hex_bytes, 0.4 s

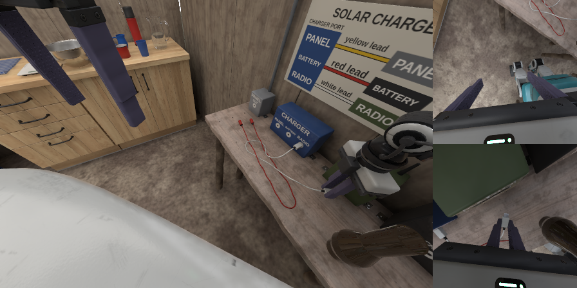R 352 438 182, 0 100 0, -16 0 -99, 18. L -184 135 197, 0 100 0, 92 0 -40, 128. Base. Camera 493, 0 76 65, 100 0 0

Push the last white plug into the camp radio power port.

9277FC7B48047F41EBFFA800800800800800800000800800800
